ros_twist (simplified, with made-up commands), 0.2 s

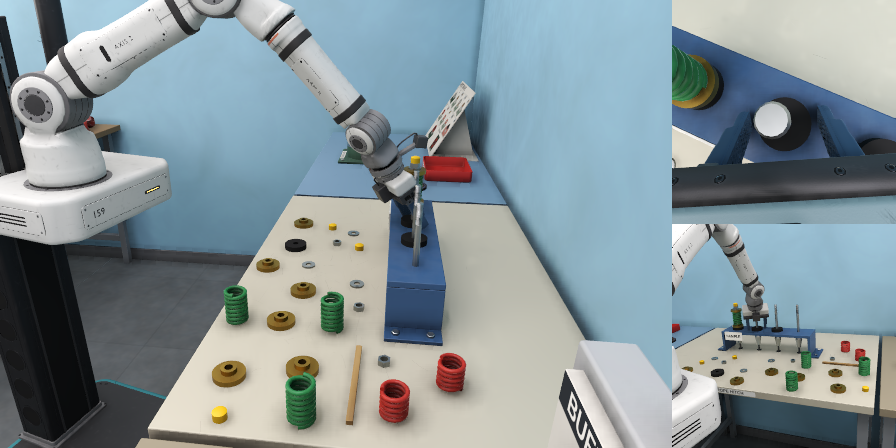R 737 265 117, 38 34 -86, 67 -75 0, 65. Base. Camera 928 -724 507, -32 87 -38, 94 35 1

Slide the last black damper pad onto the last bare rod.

twist: {linear: {x: -0.031, y: -0.028, z: 0.016}, angular: {x: 0.00, y: 0.00, z: 0.00}}
gripper: {position: 0.065}
cmd_vel: {linear: {x: 0.000, y: 0.000}, angular: {z: 0.00}}
